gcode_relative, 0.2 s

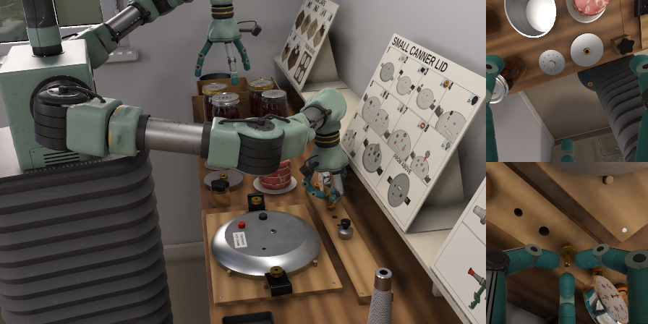R 619 -170 43, 6 -1 -100, -1 100 -1, 20, tips 0 -17 132, 16 9 133, -15 9 132. L 460 162 298, 0 0 -100, 0 -100 0, 142, tips 0 82 147, 71 -41 147, -71 -41 147. Base. Camera 129 -1177 673, 24 87 -43, 96 -29 -5

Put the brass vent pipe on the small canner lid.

T1 G91 G1 X1.4 Y1.1 Z-9.1
T2 G91 G1 X0.0 Y0.3 Z0.0
